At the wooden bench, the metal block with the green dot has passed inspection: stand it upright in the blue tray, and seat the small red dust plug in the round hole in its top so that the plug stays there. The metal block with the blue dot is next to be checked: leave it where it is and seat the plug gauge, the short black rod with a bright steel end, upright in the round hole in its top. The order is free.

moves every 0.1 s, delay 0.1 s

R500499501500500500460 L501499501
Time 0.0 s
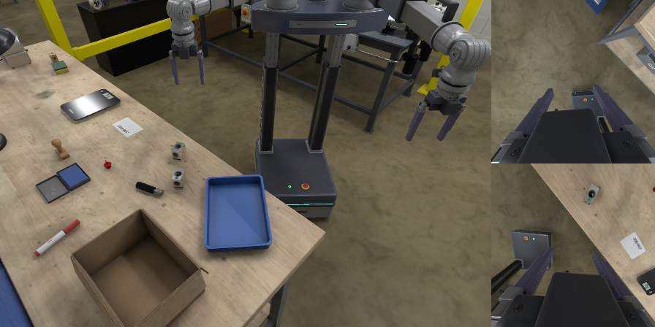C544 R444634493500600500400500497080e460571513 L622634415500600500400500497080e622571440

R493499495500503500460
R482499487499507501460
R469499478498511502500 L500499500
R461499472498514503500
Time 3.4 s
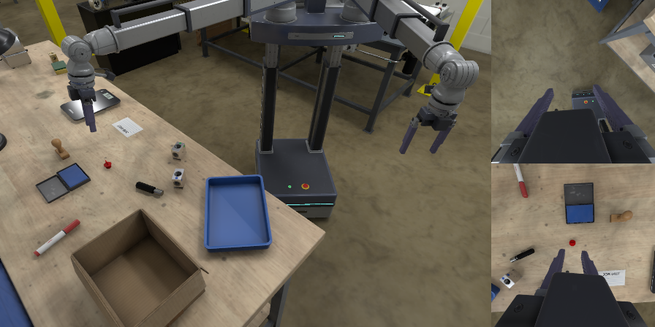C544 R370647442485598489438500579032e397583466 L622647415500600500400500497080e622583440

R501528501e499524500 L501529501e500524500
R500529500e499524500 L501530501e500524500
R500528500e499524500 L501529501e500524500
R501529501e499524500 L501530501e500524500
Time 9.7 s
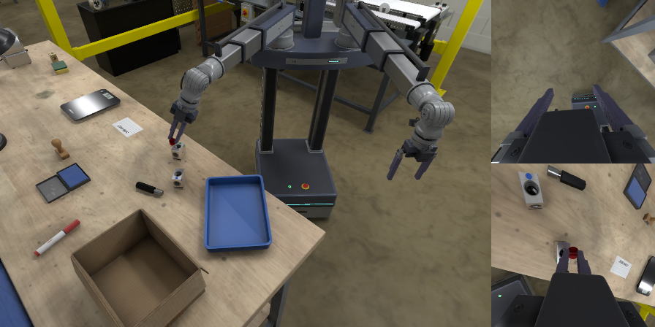C544 R432668455456590494413460529015e471612482 L622675415500600500400500497080e622612440

hold
hold
hold
hold
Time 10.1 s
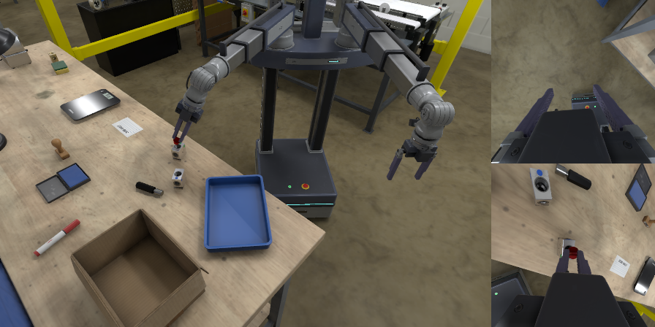C544 R433668456456589494413459528015e473612482 L622675415500600500400500497080e622612440

hold
hold
R501499501
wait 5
R501498501
hold
hold
hold
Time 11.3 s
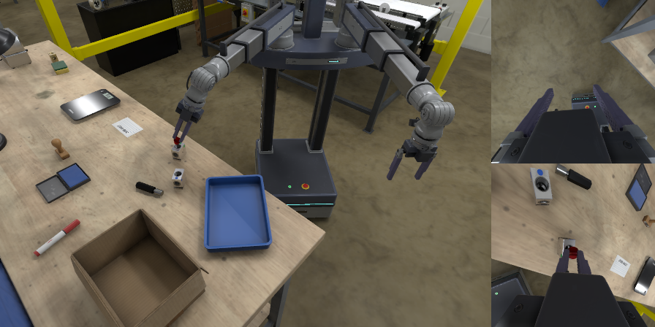C544 R434668456456589494413459528015e473612482 L622675415500600500400500497080e622612440

R500504501498500494500
R499508502496500488500
R498509502496500486500
R499506501497500489500
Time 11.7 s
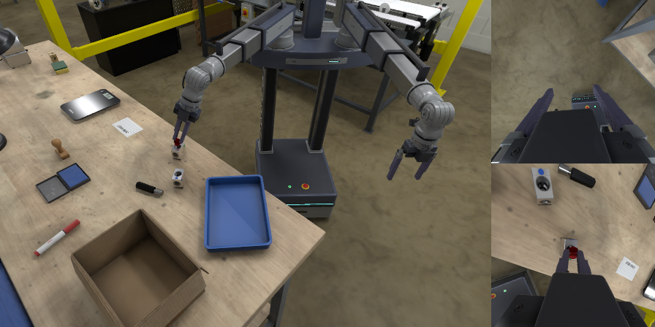C544 R433671456467594490409471529015e467612484 L622675415500600500400500497080e622612440

R501503500498500493500
R502500500
R503499500
R503499500499500499500
